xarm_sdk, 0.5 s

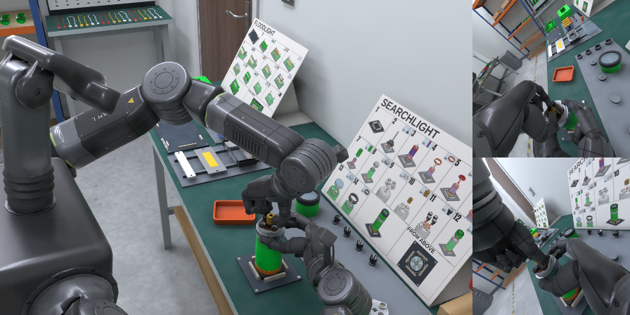R 466 -47 913, -40 88 -25, 91 42 2, 49, tips 19 16 124, 29 80 125, 5 80 125, -10 43 56, -22 42 51. L 462 -37 938, 1 1 -100, 11 -99 -1, 4, tips 17 -33 107, 18 -59 108, 7 -45 63, -10 -43 56, -22 -42 51. Base. Camera 33 -611 1533, 44 72 -53, 85 -52 0
right.set_servo_cartesian([465.8, -47.3, 913.1, 175.2, -75.3, 119.5])
right.set_gripper_position(435)
right.move_thumb(18.9, 15.9, 124.4)
right.move_index(28.8, 79.8, 125.3)
right.move_middle(5.3, 80.1, 125.4)
right.move_ring(-10.4, 43.0, 55.6)
right.move_little(-22.0, 41.7, 50.7)
left.set_servo_cartesian([462.3, -36.8, 938.1, -179.7, -0.8, 6.3])
left.set_gripper_position(36)
left.move_thumb(17.1, -32.7, 106.6)
left.move_index(18.2, -58.8, 108.1)
left.move_middle(6.6, -44.8, 62.9)
left.move_ring(-10.2, -43.0, 56.1)
left.move_little(-21.9, -41.8, 51.2)
base.move(0.0, 0.0, 0.0)

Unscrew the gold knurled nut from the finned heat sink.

right.set_servo_cartesian([465.8, -47.6, 906.0, 179.2, -74.8, 115.7])
right.set_gripper_position(303)
right.move_thumb(20.7, 63.6, 105.4)
right.move_index(21.4, 53.6, 119.2)
right.move_middle(5.8, 54.0, 117.2)
right.move_ring(-10.7, 42.5, 55.9)
right.move_little(-21.6, 41.7, 50.8)
left.set_servo_cartesian([463.3, -35.4, 939.2, -180.1, -0.2, -8.2])
left.set_gripper_position(90)
left.move_thumb(17.4, -28.9, 107.0)
left.move_index(18.1, -62.2, 108.4)
left.move_middle(6.6, -44.8, 63.5)
left.move_ring(-10.4, -43.3, 55.9)
left.move_little(-21.5, -41.8, 51.2)
base.move(-0.1, -0.1, 0.0)
